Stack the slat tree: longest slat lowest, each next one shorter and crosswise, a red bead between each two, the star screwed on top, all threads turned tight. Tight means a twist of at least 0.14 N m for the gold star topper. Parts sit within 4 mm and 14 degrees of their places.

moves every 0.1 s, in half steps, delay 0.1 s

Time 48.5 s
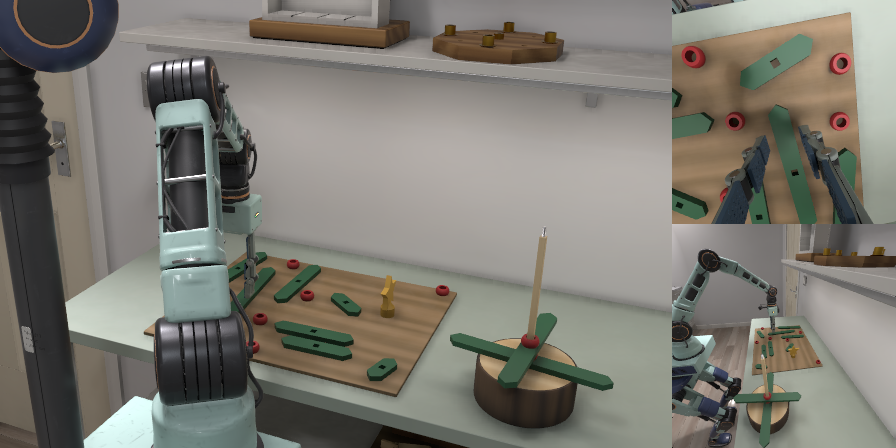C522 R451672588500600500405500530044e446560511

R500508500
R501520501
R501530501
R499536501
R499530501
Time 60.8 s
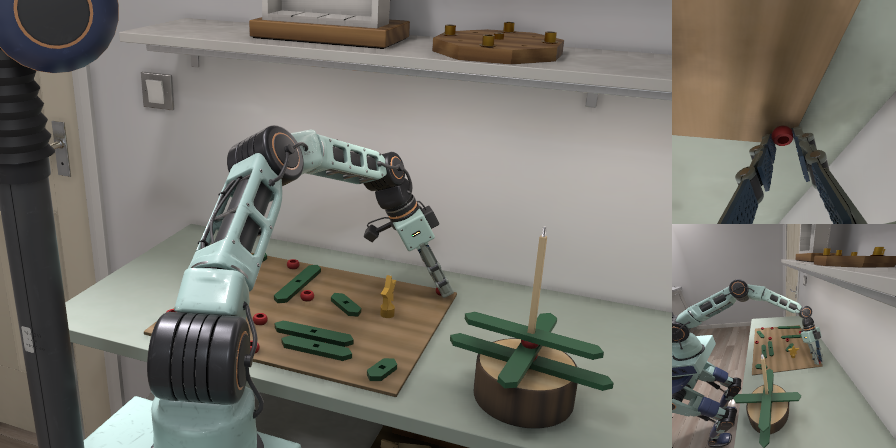C522 R555679607548588506487500599026e470593535

R500468494
R502446479500498500500
R502432459500496500500
R504428438500492500500
R507432424500486500500
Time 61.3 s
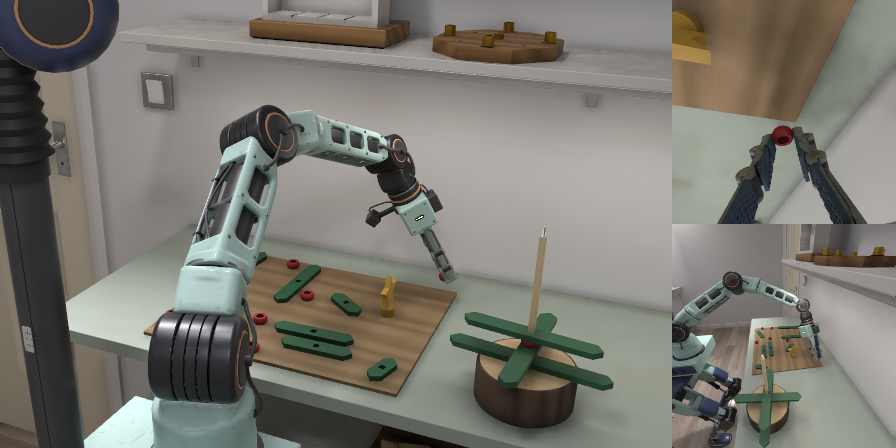C522 R555665598548587509483499599026e468579528

R513438415499480501500
R514442414497476500500
R515442415497476500500
R517440417499476501500
R518436418499474501500
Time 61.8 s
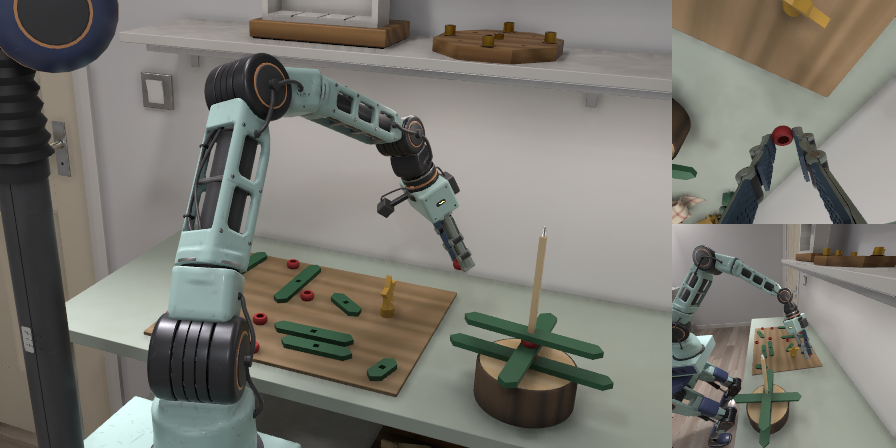C522 R559648575545587519462500593026e468556505

R520436420499474501500
R521432424500476500500
R522430425500476500500
R521430427499474501500
R522430428499474501500
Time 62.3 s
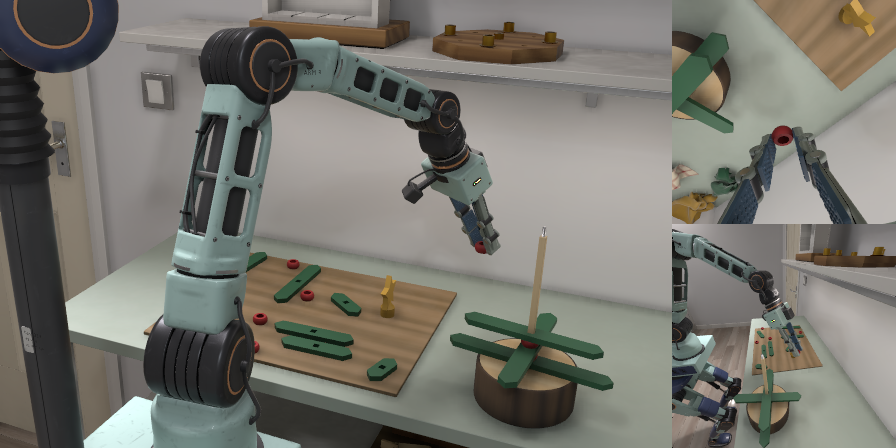C522 R564632556540587528443500582026e471546485

R525428428500474500500
R525426428500474500500
R525428428497476500500
R527430427497480500500
R528436425500484500500
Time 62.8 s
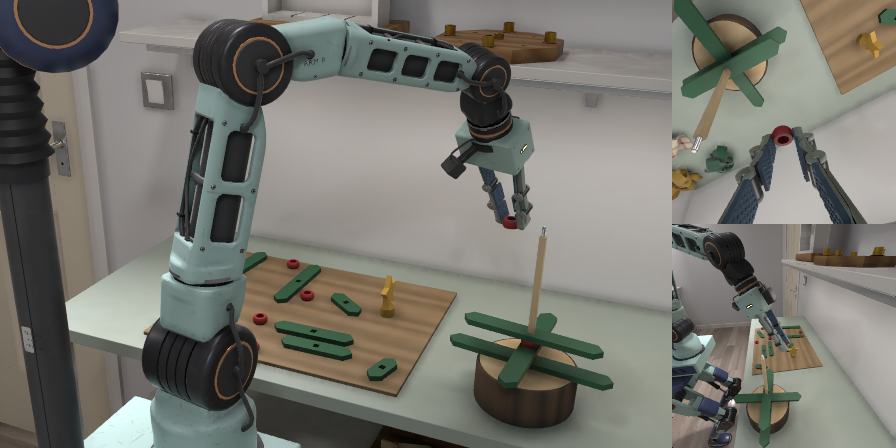C522 R570612536532587536425500566026e471542469

R527442424500490500500
R525458428500494500500
R521480441
R515504461
R506516480
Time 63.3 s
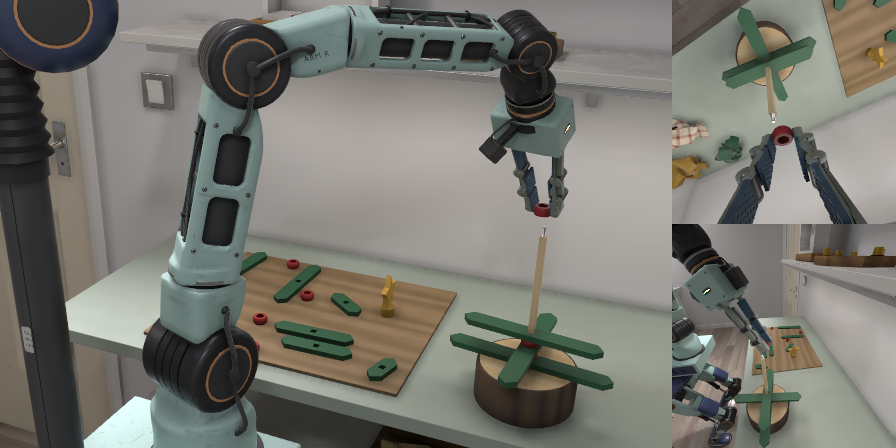C522 R576601517529587539420500560026e472541464

R502514493
hold
hold
hold
R500504500
R500508500
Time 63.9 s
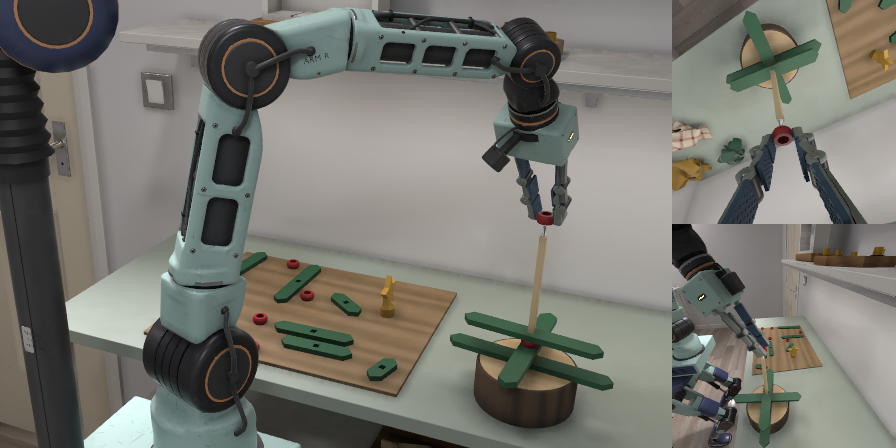C522 R576603516529587539420500561026e472541464

R499510501
R499510501
R500510500
R500512500
R500512500
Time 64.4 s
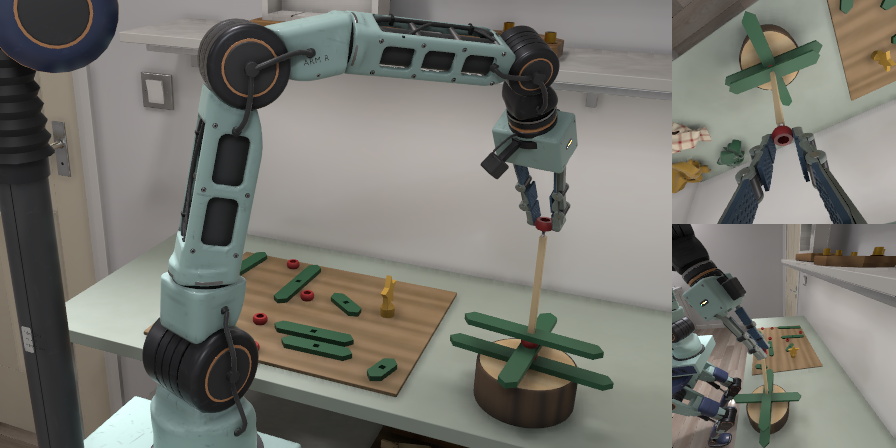C522 R576606516529587539420500561026e472541464

R500512500
R500512500
R500512500
R500510500
R500508500
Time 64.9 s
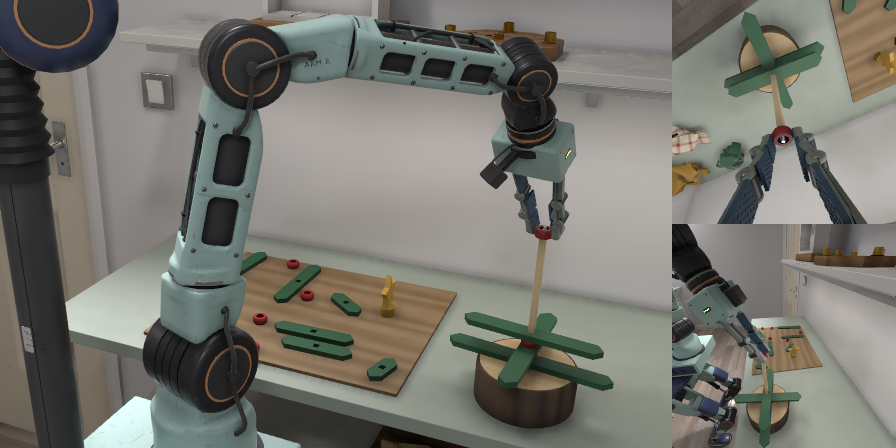C522 R576609516529587539420500561026e472541464

hold
hold
hold
R500512500
R500526500
R500550500
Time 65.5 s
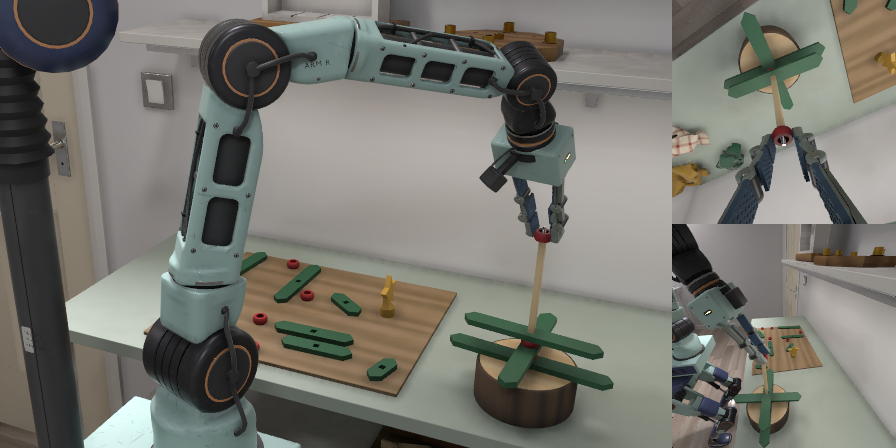C522 R576612516529587539420500561026e472542464

R501568499
R501580499
R500584500
R499586501
R500586500e521508527
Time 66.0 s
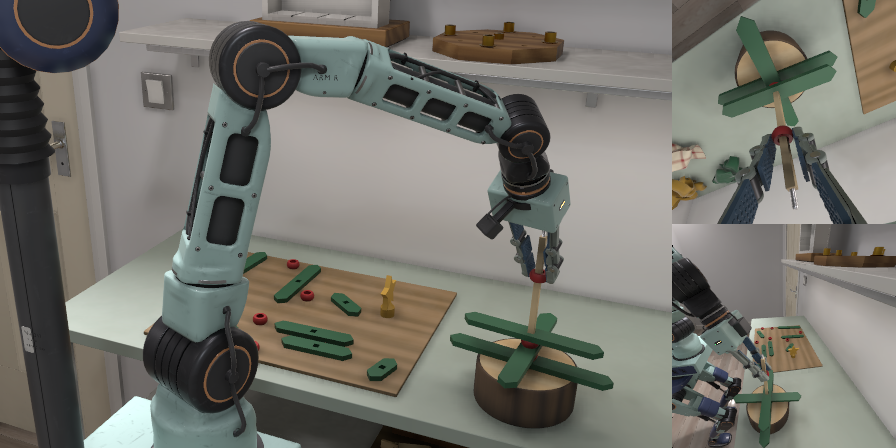C522 R576632516529587539420500560026e476543468

R500578497
R500566500
R500546500
R500528500
R499510499
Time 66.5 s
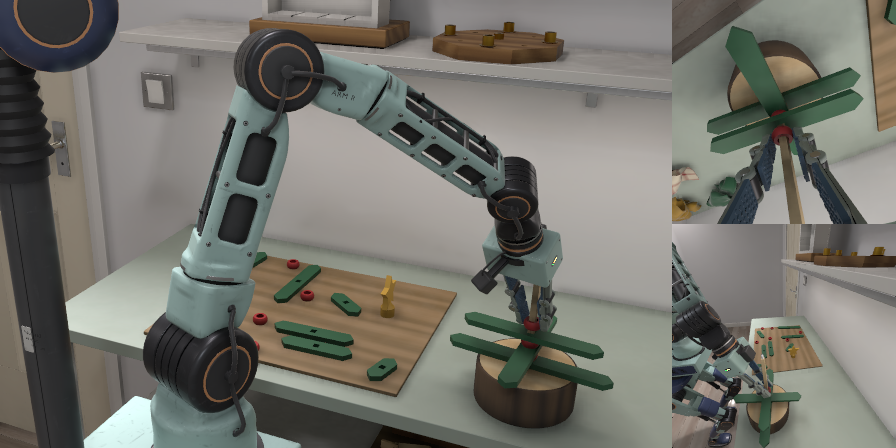C522 R577649516529587539420500561026e481545473

hold
hold
hold
R500500500500502500517
hold
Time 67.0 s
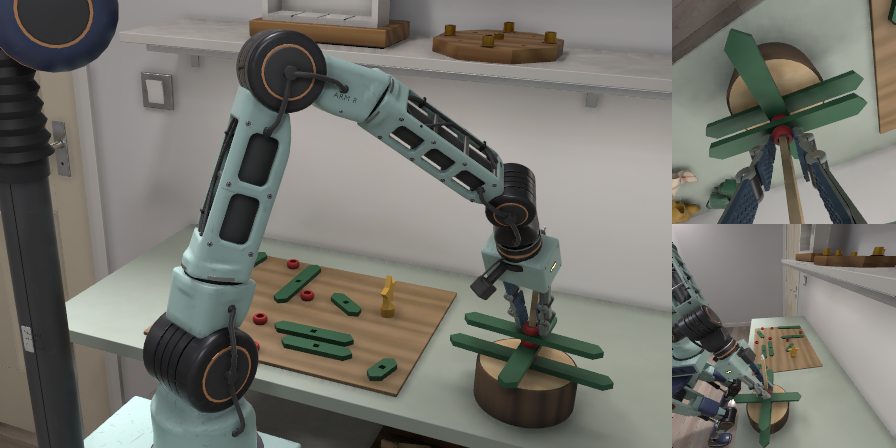C522 R576650516529587539421500561026e481545473

R500500500500500500500
hold
hold
hold
R496498496
R486494486
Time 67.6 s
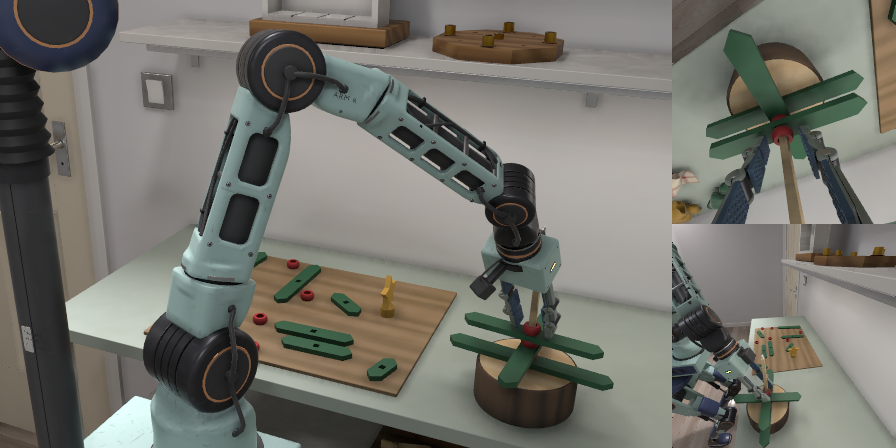C522 R576650516530587538421500561044e481545473

R466488480
R444484479499500501500
R425486497497498503500
R416494526496498504500
R412500550493498504500
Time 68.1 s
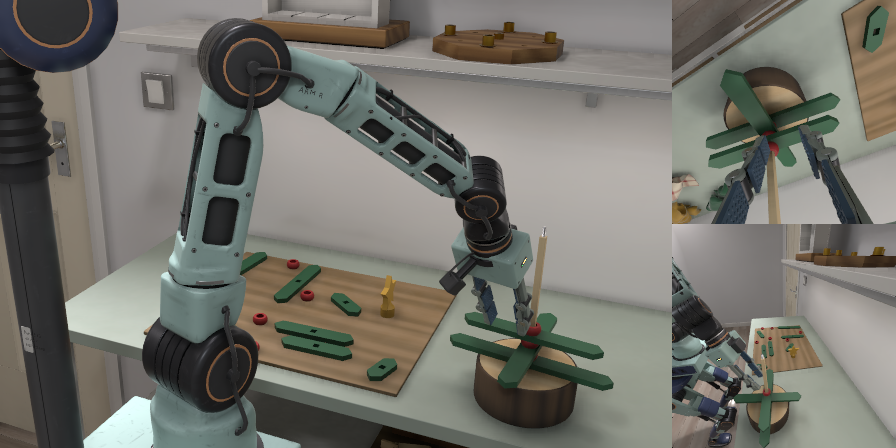C522 R560647514528588537420500561044e469541463

R413504565491498506500
R416508571491498508500
R420510572491496508500
R418510574491496508500
R420508572491496508500
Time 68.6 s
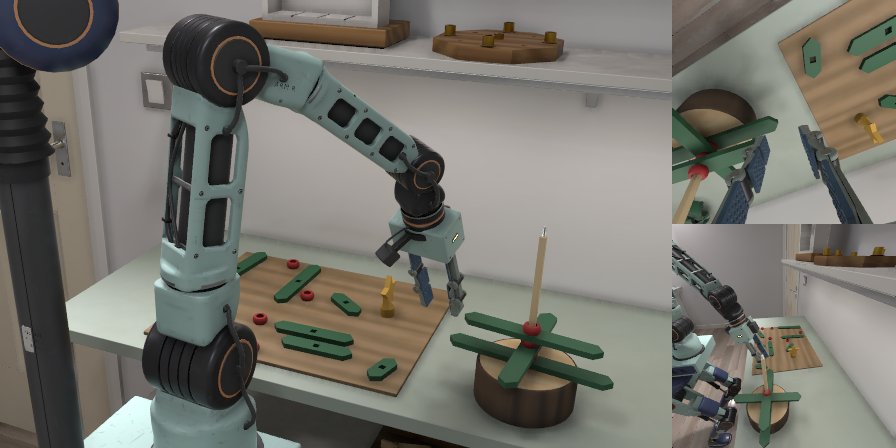C522 R540648532523592531419500559044e465540461

R421508574491496508500
R420510575491498508500
R420512575490498507500
R420512575490496507500
R420510572491496508500
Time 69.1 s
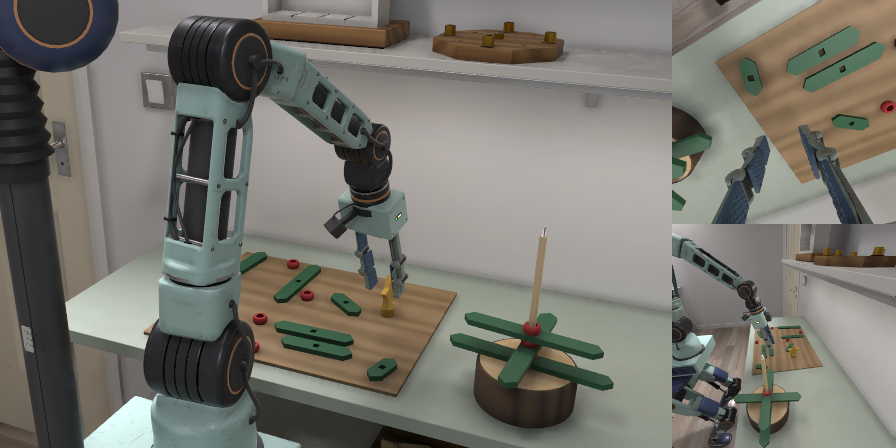C522 R518651552516596523418501557044e465541470

R418510571491496508500
R417512572493496507500
R417512572491496506500
R418512571490496507500
R418512568491498508500
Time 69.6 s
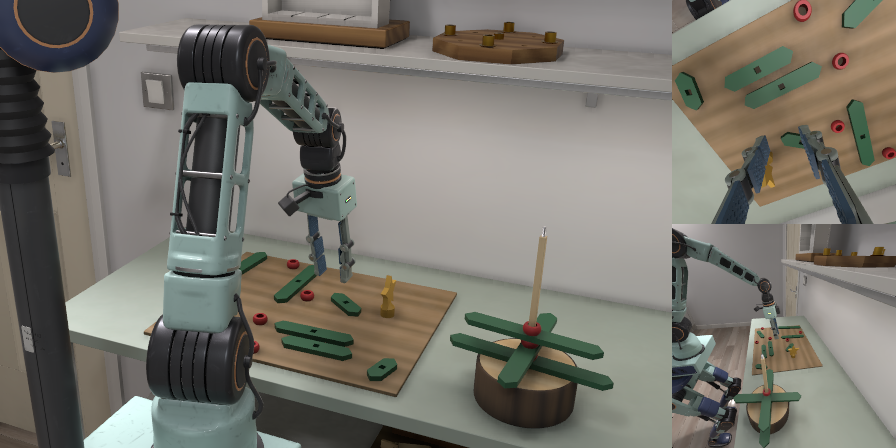C522 R494654574509599513415501553044e463547490

R416514568493498507500
R414514567491496506500
R416514565490496507500
R417516564493496507500
R414518564494498506500
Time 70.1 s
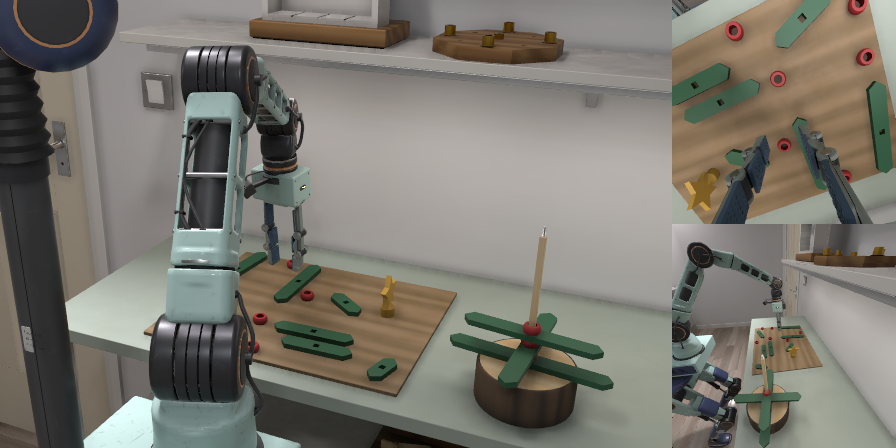C522 R471658592503600504414501551044e458557508

R413518562494498506500
R413522560496498504500
R411526558497498503500
R414532555
R423538550
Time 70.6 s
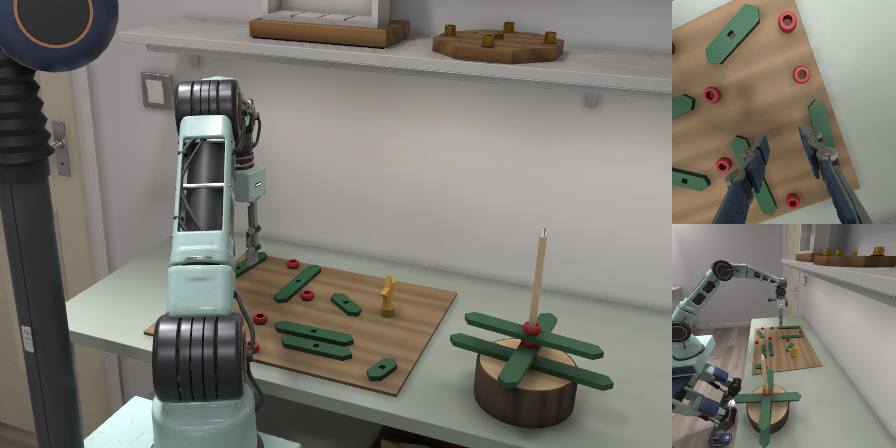C522 R447665609501600499413501550044e450573524

R440540536
R466536519
R486524508
hold
R499500501501500501500
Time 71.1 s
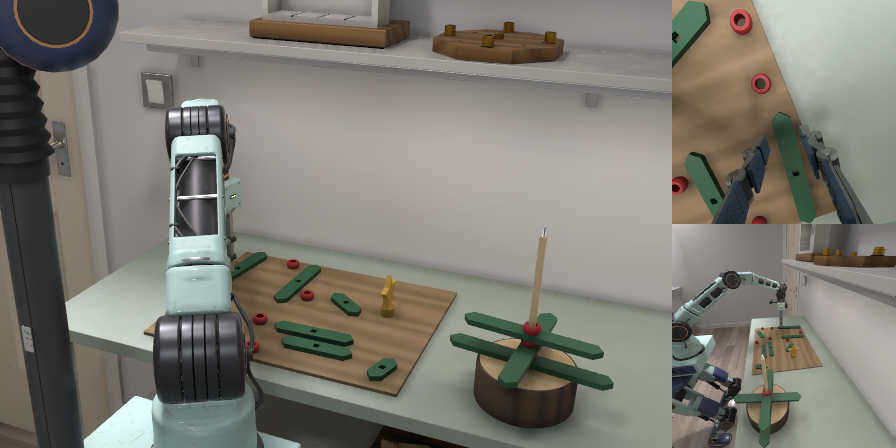C522 R438672614501600499413501550044e446581530

hold
hold
R501514501
R501526501
R501534501
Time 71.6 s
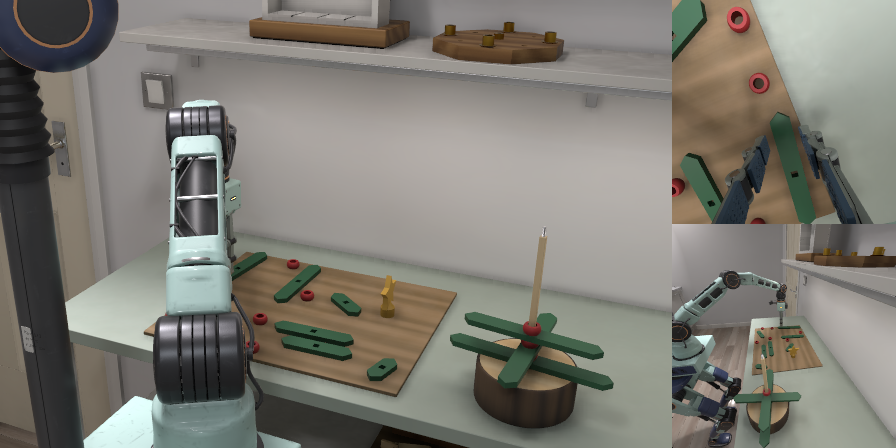C522 R438675615500600500413500550044e446582530

R501532501
R500524500
R500512500
hold
hold
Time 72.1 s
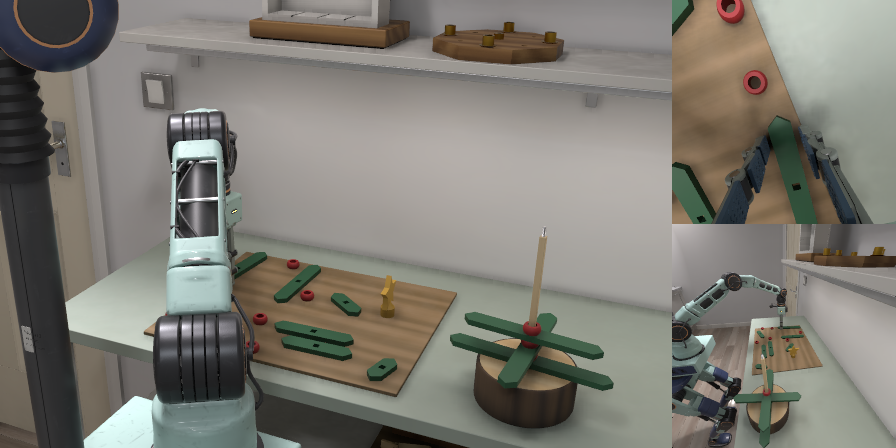C522 R438680615500600500413500550044e446584531

R500500500500500500476
hold
hold
hold
hold
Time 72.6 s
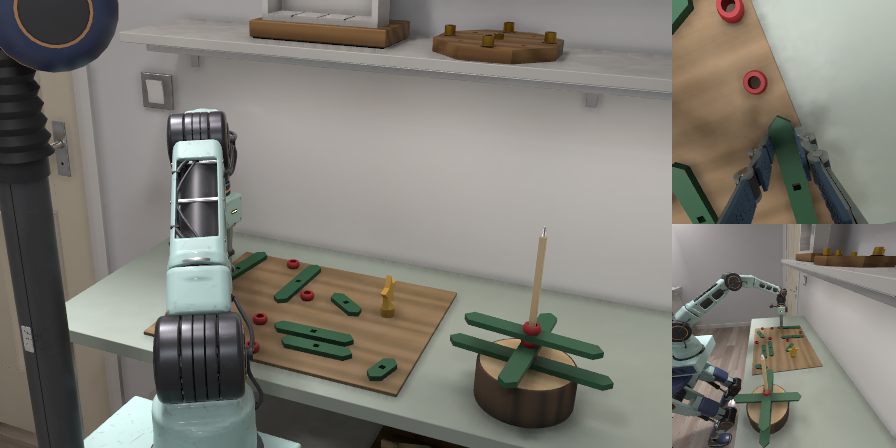C522 R438680615500600500413500550029e446584531

hold
hold
hold
R501484499
R504466496
R516444479
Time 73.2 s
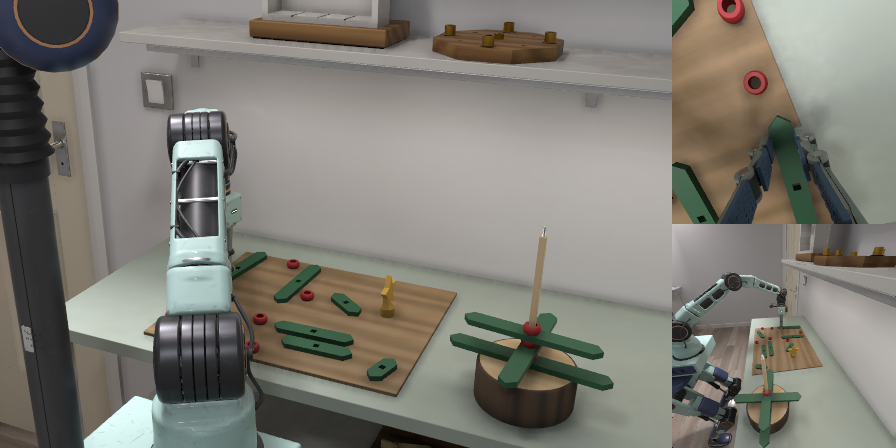C522 R439678615500600500413500550029e446582530

R529430461
R545424446
R555434436
R559444432
R565448429
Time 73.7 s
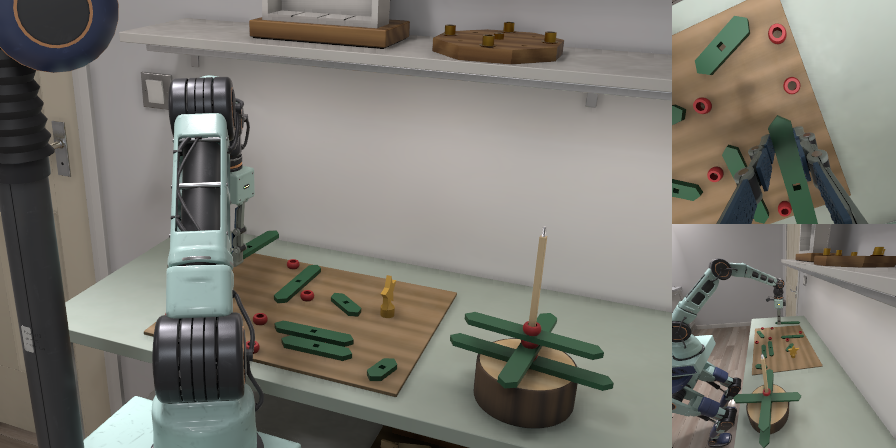C522 R448662603500600501413499550029e451567519

R568452429
R570456429
R573458429
R576458429
R573458432
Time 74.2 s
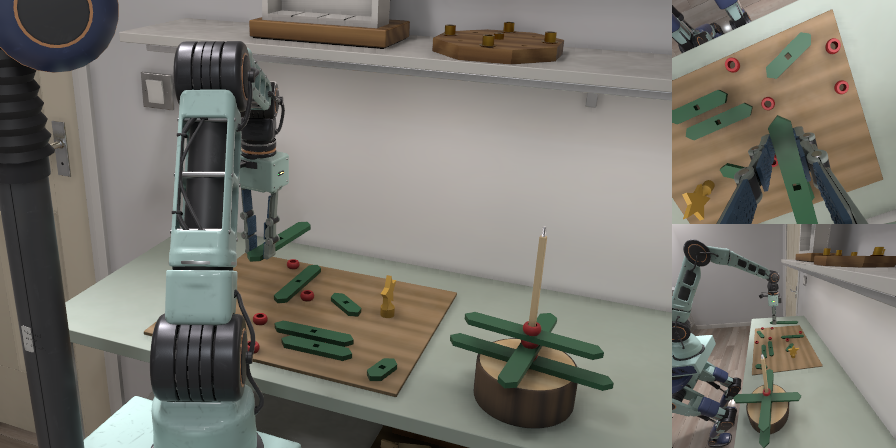C522 R466649584500600501413499550029e458552500

R576458432499502499500
R576458432
R579458432
R577460436
R579460435
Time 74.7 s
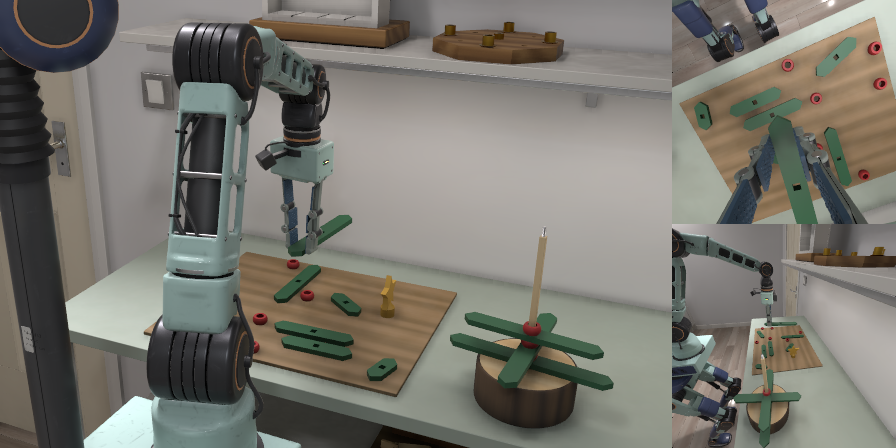C522 R488636563500600501414499551029e463544480

R579460435
R579458438
R579458438
R582458438
R582458440
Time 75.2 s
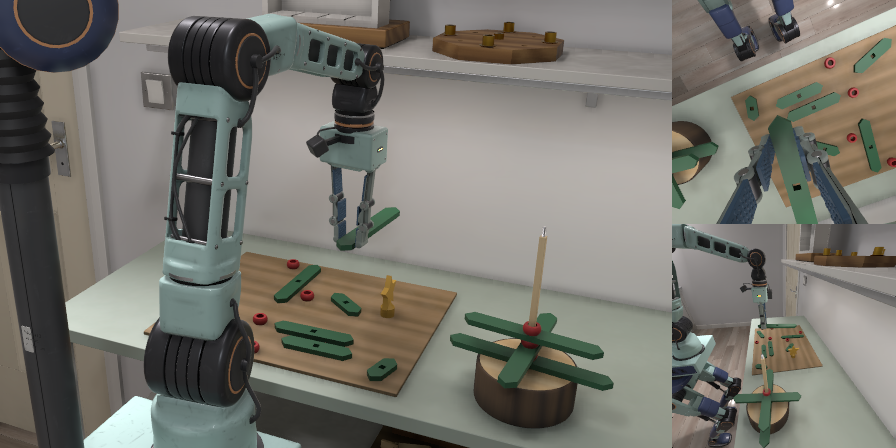C522 R508626547500600500414499551029e464542472

R580460442
R582460440
R583460439
R583460439
R584462440
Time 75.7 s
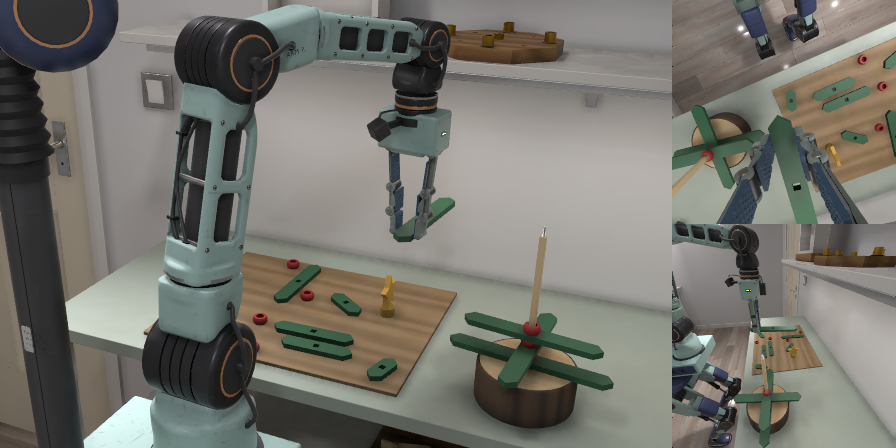C522 R532613528499600501414499551029e468541469

R583464442
R584464440
R584468440
R587472440
R580482445e545518526
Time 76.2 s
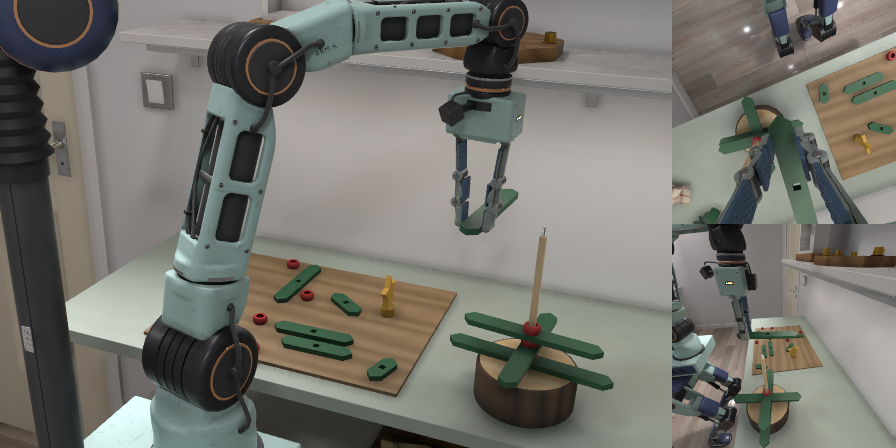C522 R552604513499600500414499551029e476543472

R569492450
R544504468
R526514483
R509512494
hold
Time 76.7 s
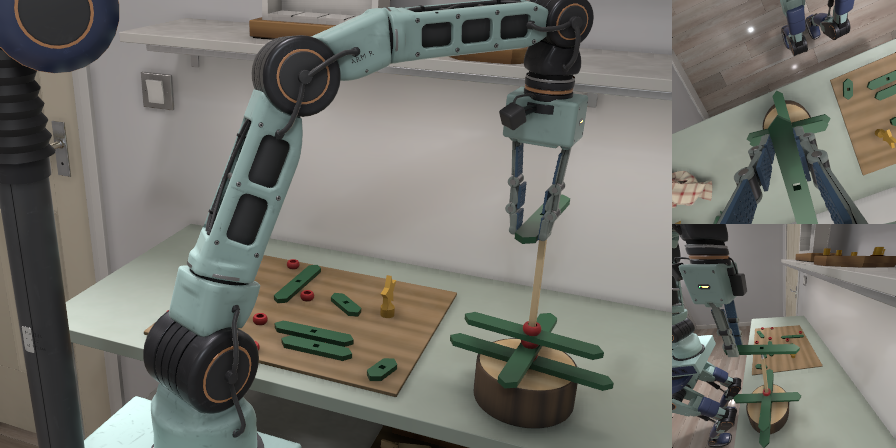C522 R568604502499600500414499551029e485547477

hold
hold
hold
R500502500
R500506500
R500510500
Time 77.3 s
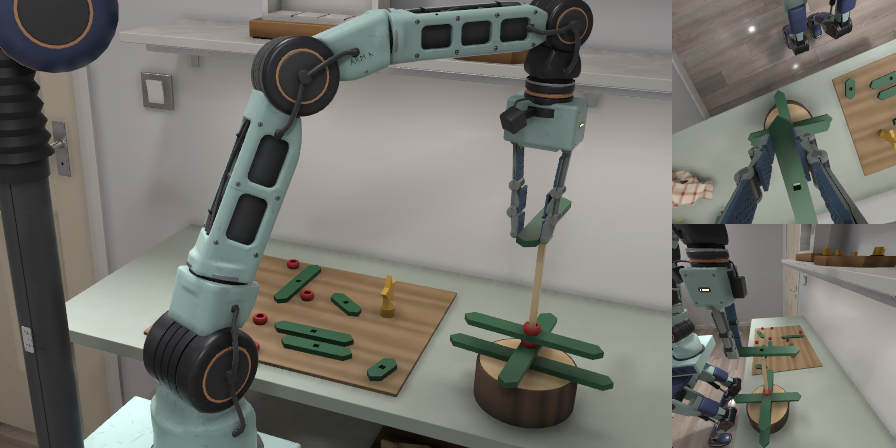C522 R568605502500600500414500551029e485547477

R500510500
R500510500
R500510500
R500510500
R500510500
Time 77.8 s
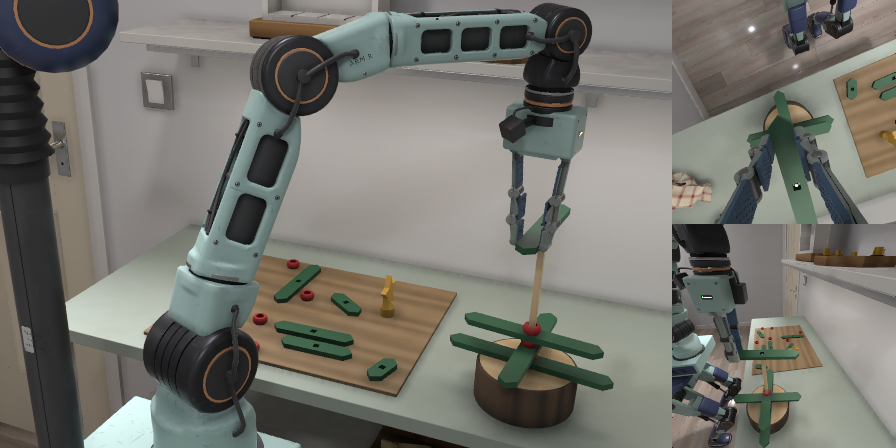C522 R568607502500600500414500551029e485547477

R500512500
R500512500
R500510500
R500506500
hold
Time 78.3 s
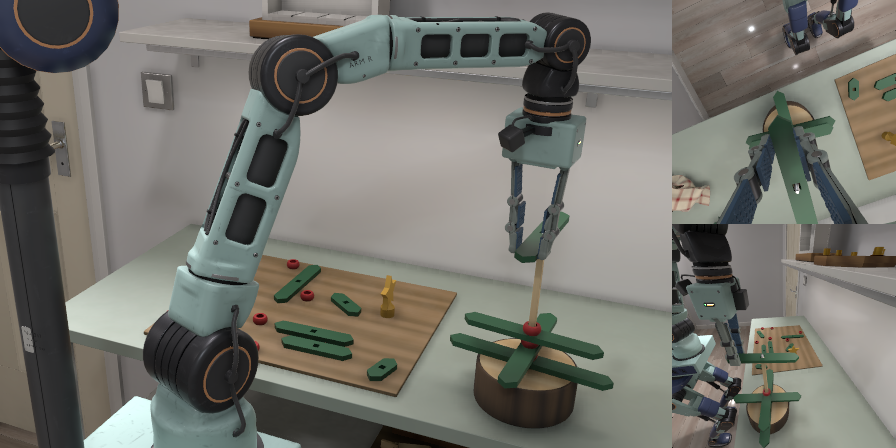C522 R568610502500600500414500551029e484547477

hold
R500516500
R500534500
R501560501
R501580501
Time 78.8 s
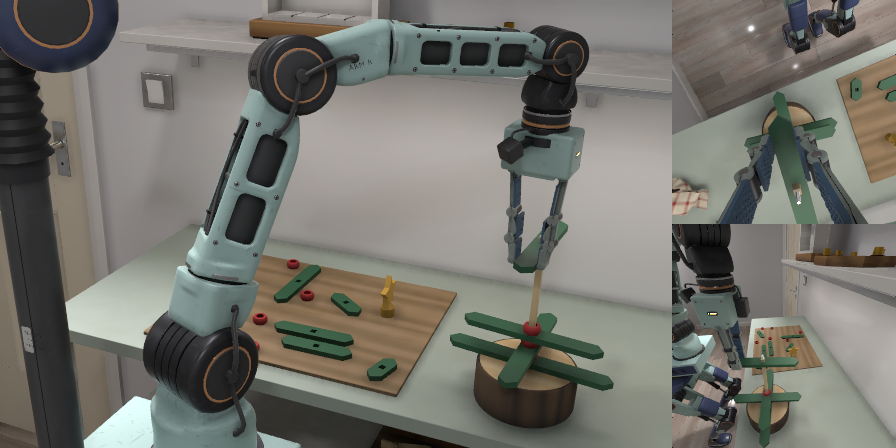C522 R568615502500600500414500551029e484547477

R500594500
R500594500
R500592500
R500582500
R500558500
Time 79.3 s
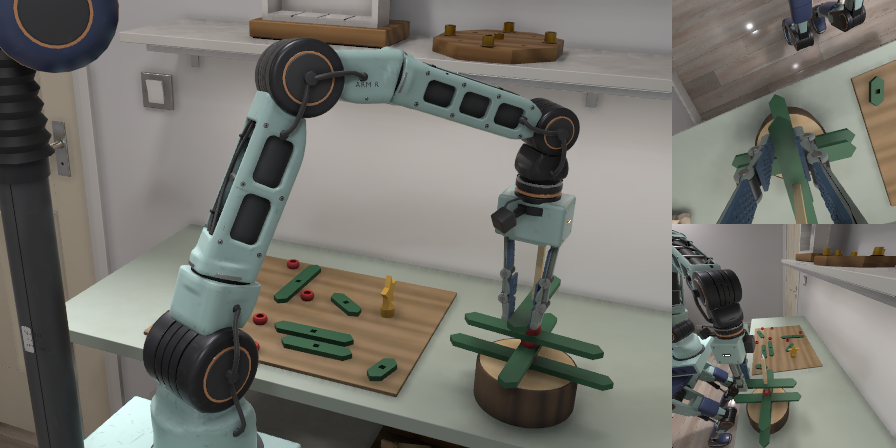C522 R568640502499600500414500551029e486548479

R500534500
R500514500
hold
hold
R500500500500502500515
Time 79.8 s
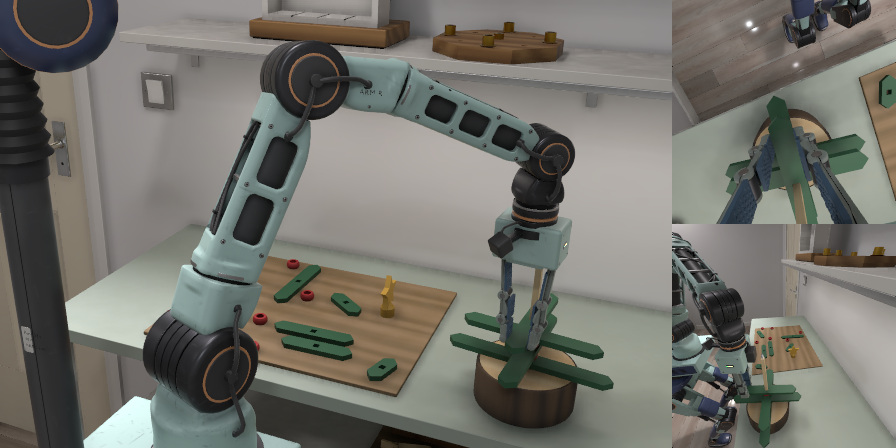C522 R568647502500600500414500551029e488549480

hold
hold
hold
R497494500
R493482498
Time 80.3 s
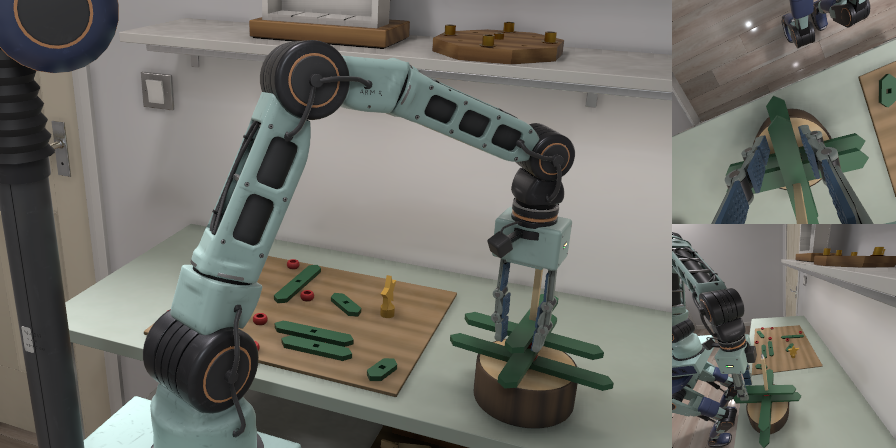C522 R568647502500600500414500551044e488549480

R476470507
R454464522
R437470542501504499500
R428482558503510497500
R424494568507516496500
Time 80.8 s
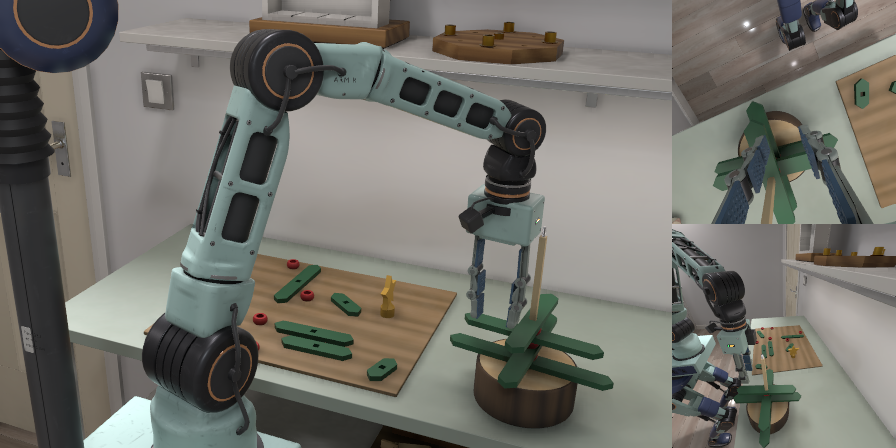C522 R555639510502600502416501555044e477544475

R424502574510520496500
R428506575510522493496
R431510578511524492500
R431514581511526492500
R432516580511526492500
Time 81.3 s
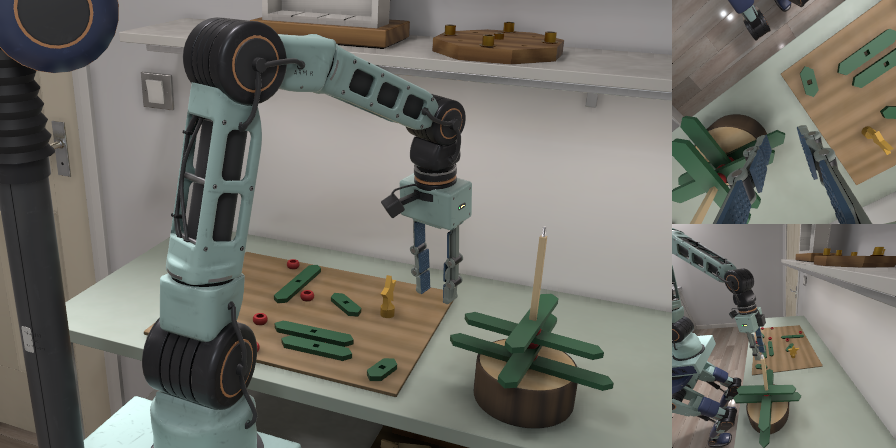C522 R536641531511599509430501571040e467542470

R434518581510526490500
R435518580510524490500
R438520580510524490500
R438522580509526489500
R438524580509526489500
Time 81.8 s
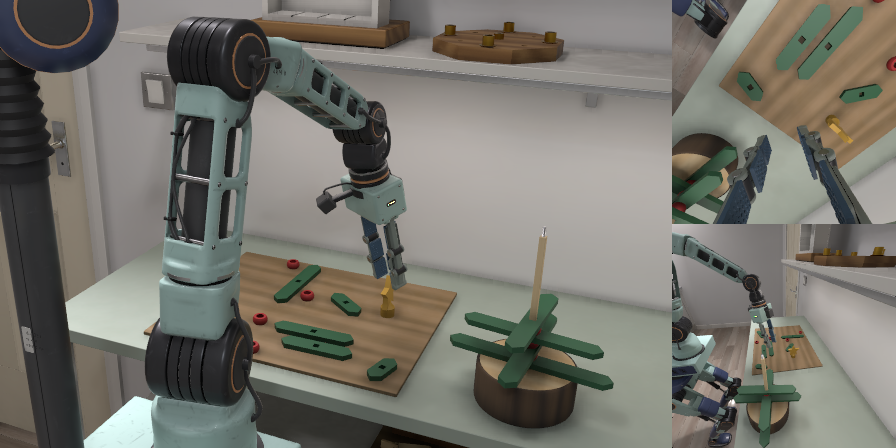C522 R519647553524596513449501586040e463542475

R439524581509526489500
R439526581507526487500
R441528580506526486500
R438532580506524486500e454534579
R439532578506524489500
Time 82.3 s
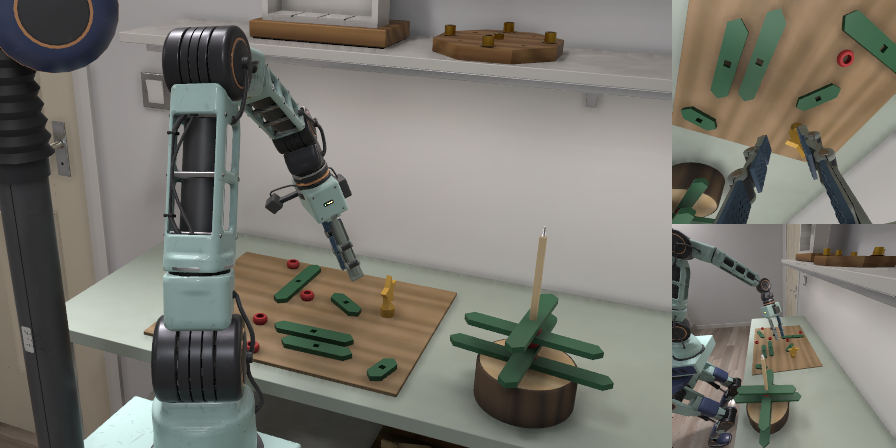C522 R502654576539592511471501596040e455549493

R439536578506522489500
R444540577503518489500
R447546571503514492500
R452550563501508496500
R464548546501504499500
